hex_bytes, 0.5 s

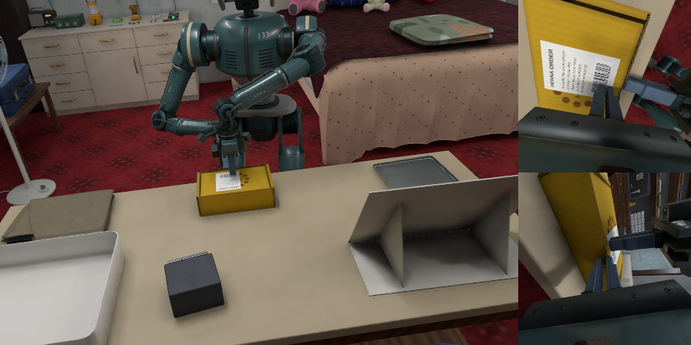R -165 728 1276, 9 24 -97, 2 -97 -24, 8. L -140 711 1233, 0 100 -2, -10 2 100, 5. Base. Camera 1593, -4 51 86, 100 8 0

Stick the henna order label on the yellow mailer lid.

7BB83A7A5800800800EB07E9840768800800800EF9800800800
